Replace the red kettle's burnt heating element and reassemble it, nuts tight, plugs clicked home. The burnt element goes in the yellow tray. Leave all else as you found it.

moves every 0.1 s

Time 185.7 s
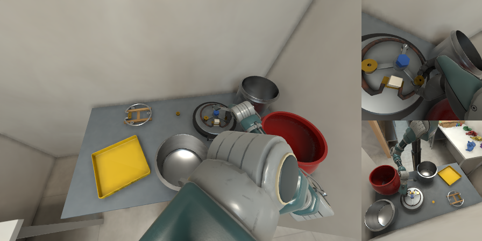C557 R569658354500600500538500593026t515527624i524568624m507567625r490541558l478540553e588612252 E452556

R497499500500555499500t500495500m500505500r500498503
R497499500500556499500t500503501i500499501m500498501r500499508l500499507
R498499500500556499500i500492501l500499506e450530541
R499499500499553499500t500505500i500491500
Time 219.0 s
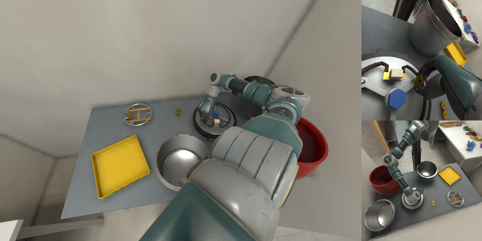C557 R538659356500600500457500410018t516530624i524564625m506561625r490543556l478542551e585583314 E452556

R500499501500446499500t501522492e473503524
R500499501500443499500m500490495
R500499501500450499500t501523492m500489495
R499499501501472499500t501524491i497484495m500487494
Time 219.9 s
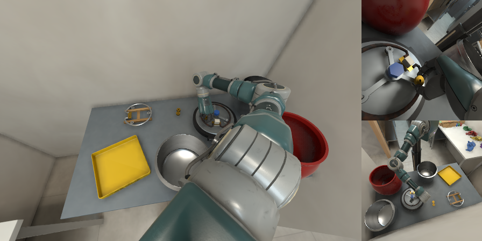C557 R538659356500600498529498404018t515531623i523565625m506563625r490543556l478542551e575584322 E452556

R500502498502506499500t500499500i500501500m500501500e502492502
R500502498502514500500t500499500i500501500m501501500
R500501499501525500500t500499500i500502500m500502500
R501500499501538500500t500498500i500503500m500502500
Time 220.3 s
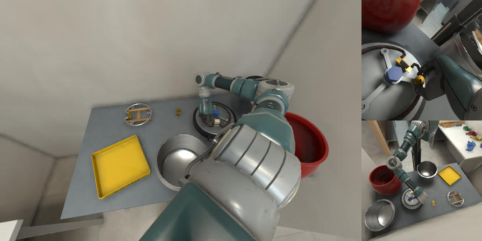C557 R538660356500600500510500401023t515528624i524567626m507565626r490543556l478542551e577581321 E452556

R501500498501547500500t501494500i500505500m500507500r500499502l500499501
R501499498501547500500t501494500m500507499r500498506l501498505e520485488
R501499498501543501500t500496501i500501500m500504500r500499504l500499504
R500500498501541501500r501497504l500499503
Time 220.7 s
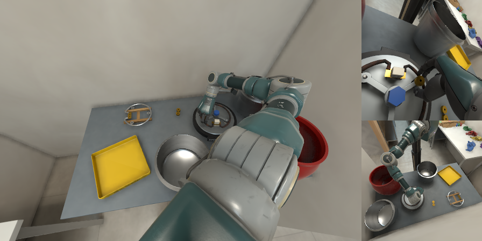C557 R539660355501600500449500414035t515522624i524572626m507572625r490541560l478540555e584575317 E452556

R500500497500541501500m500499500r500498504l500500502
R500500497500542501500
R501500497500545500500r500500502l501500502
R502500496500551500500r500500502e525533444
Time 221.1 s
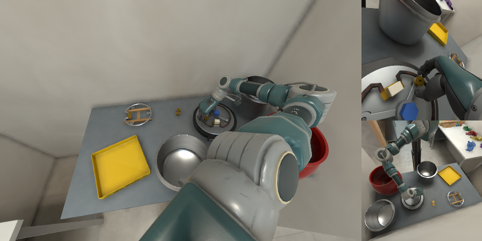C557 R539660355500600500413500451035t512521625i524571626m507571625r490539564l478540557e594575306 E452556

R502501496501556500500t503501500l500500502e520547431
R501501496501557500500r500501501l500500502e513541434
R500500497501556500500r500501501e503538441
R499500498500554500500t500500499e488550441
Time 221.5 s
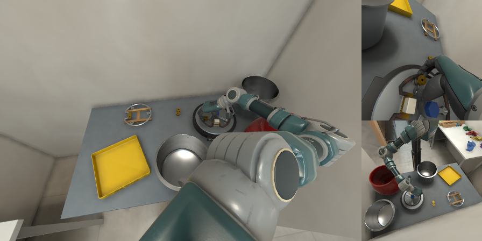C557 R539660355501600500406501535034t516522625i524571626m507571625r490540566l478540559e600591281 E452556

R498500499500553500500t499500500e476557446
R497501499500554500500e467554455
R497501499501556499500i500498500m500499500l501499500
R497500499500559499500t500505500i500494500m500495500e441556471
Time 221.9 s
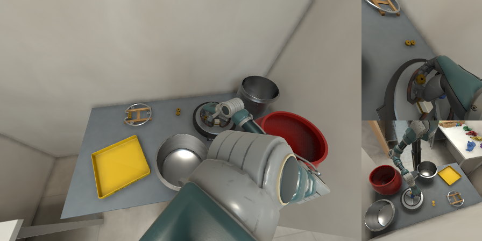C557 R540660355500600500456500590034t515522625i524571626m507571625r490540566l478539560e588612261 E452556

R497500500500559499500t500506500i500499500
R497500500500543500500t500506500m500495500
Rt500505500m500499500
R499501499500497499500t500503499i500495499m500498499
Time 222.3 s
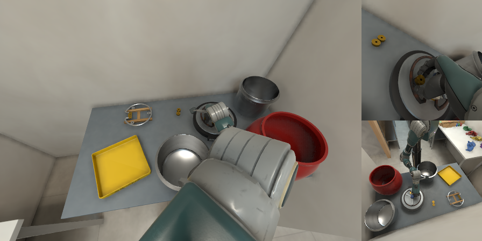C557 R540660355499600500514500599025t515529625i524570626m507568626r490540566l479539559e568628256 E452556

R499501498500484499500t501509497i499491498m499494497r500500498l500501498
R500500498499468499500t501513496i499490498m499492497r500500497l500500497
R500500499499452500500t501513496r500500497l501500497
R500500499499444500500t500514495i499490497m500491497r500500497l501500497
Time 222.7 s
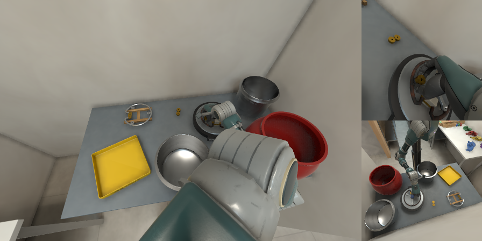C557 R540660355501600500473501596020t516532624i524566625m506566625r490540563l479539557e583618259 E452556

R500499499500445501500t500516494i499490497m500491497r500500497e550444536
R499499499500447501500r500500497l500500498
R499499498500447501500r500500497l500500498e516467542
R498499498499446500500l500500498
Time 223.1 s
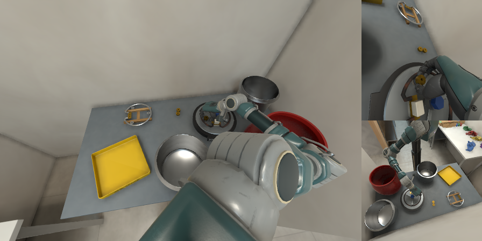C557 R539660355501600500415501552019t516532623i524566625m506566625r490540560l479539554e597598273 E452556

R498499498499443500500r500501497l500501498
R498499499499440500500
R498498499499439501500
R498498499499439500500t502518494r500501499l500501499
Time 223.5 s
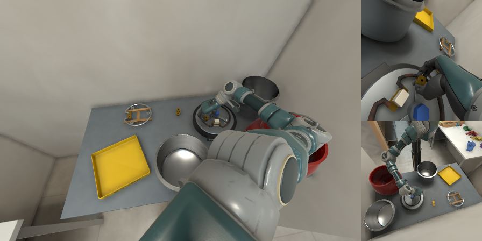C557 R539660355501600500404501473019t515530623i524564625m506565625r490541557l479540552e593592294 E452556

R498498499500439500500
R498498499500439500500
R498498498499439500500t501518494i498494498r499501499l500501499
R498498498499439500500
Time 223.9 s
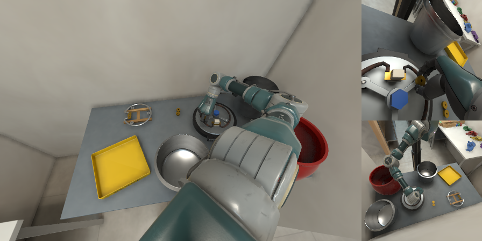C557 R539660355500600500457500410019t516530624i524564625m506564624r490542556l478541551e583587313 E452556

R498497498499439500500
R498497498500445500500
R498497498500465499500
hold
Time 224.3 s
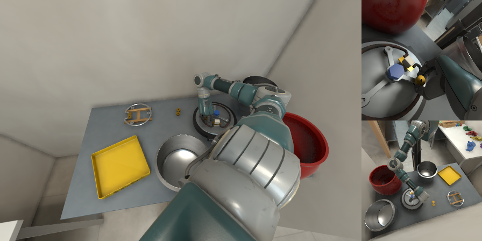C557 R539660355500600500527500404020t516530624i523565625m506564625r490542556l478542550e576586319 E452556

Rt499519494i499492498m501494498r500501500
hold
R499498498t499513496i499495499m500496498
R499499498501501500500t500504499i500499499m499498499r500499500
